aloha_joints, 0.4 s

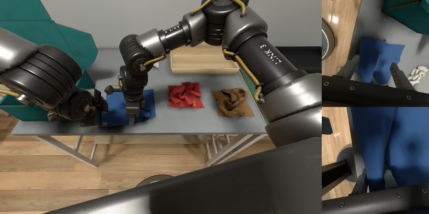R joints 100 3 -108 103 -57 10 108, 428 34 20, -12 22 -97, 98 -10 -15, 32. L joints 119 12 -117 141 -67 -19 118, 434 127 94, 43 -5 -90, 90 -11 43, 75. Torso joints 629. Base. Head -14 55. Camera 120 -17 514, 56 -14 -82, -24 -97 0
[2.085, 0.201, -2.040, 2.459, -1.169, -0.330, 2.067, 0.69, 1.742, 0.061, -1.885, 1.800, -0.997, 0.181, 1.879, 0.29, 0.629, 0.000, 0.000, 0.000, -0.243, 0.961]

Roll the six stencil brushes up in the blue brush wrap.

[2.089, 0.184, -2.039, 2.456, -1.174, -0.322, 2.078, 0.69, 1.707, 0.076, -1.872, 1.651, -1.002, 0.423, 1.780, 0.28, 0.629, 0.000, 0.000, 0.000, -0.243, 0.961]
